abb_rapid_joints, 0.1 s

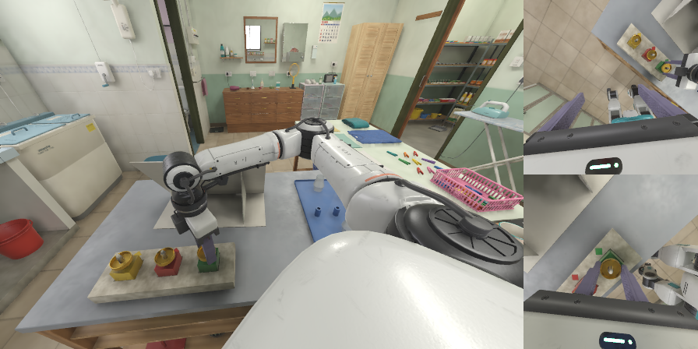R joints 89 48 -92 114 -92 88 167, 413 -191 98, 0 0 -100, -98 19 0, 48. L joints 141 23 -112 83 -45 98 -126, 426 112 391, 0 0 -100, 0 -100 0, 128. Torso joints 369. Base. Head -52 34. Camera 125 -69 537, 51 -65 -57, -78 -62 0
T_ROB_R: MoveAbsJ [89.1,47.6,-92.2,113.8,-91.7,87.7,167.1], vmax, fine, tool0;
T_ROB_R: g_MoveTo 47.7;
T_ROB_L: MoveAbsJ [140.8,22.6,-111.6,82.9,-44.8,97.6,-125.8], vmax, fine, tool0;
T_ROB_L: g_MoveTo 128.0;
Set_torso [369.5];
Set_base [0.0,0.0,0.0];
Set_head [-51.6,34.4];

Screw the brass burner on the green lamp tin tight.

T_ROB_R: MoveAbsJ [89.1,47.8,-92.2,113.9,-91.7,87.7,167.1], vmax, fine, tool0;
T_ROB_R: g_MoveTo 57.6;
Set_head [-51.5,34.4];
